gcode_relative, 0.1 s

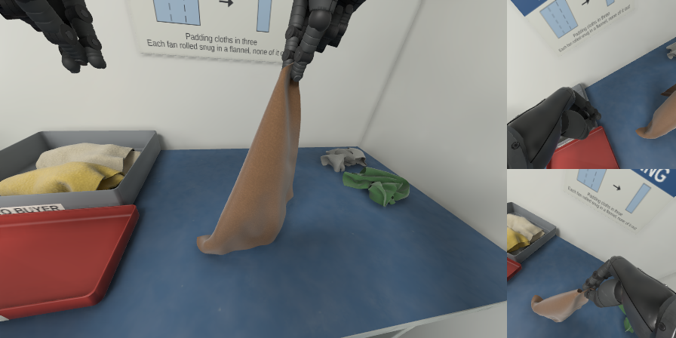R 541 -115 1115, 0 20 -98, 100 2 0, 0, tips 14 39 125, 24 48 125, 7 49 126, -10 43 56, -22 42 51. L 537 129 1114, -1 -18 -98, -100 -1 1, 0, tips 14 -50 118, 26 -50 126, 3 -46 125, -10 -41 61, -21 -40 55. Base. Head -10 12. Camera 284 -16 1131, 82 -17 -55, -16 -98 7

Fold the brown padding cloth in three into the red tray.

T1 G91 G1 X0.7 Y1.0 Z2.5 A1.3 B0.1 C0.0 S0.0
T2 G91 G1 X0.6 Y2.1 Z-4.9 A-1.8 B-0.2 C0.0 S0.0
T2 M100 (thumb) -0.9 2.6 0.0
T2 M100 (index) 0.8 -1.3 0.3
T2 M100 (middle) -0.3 -1.6 0.1
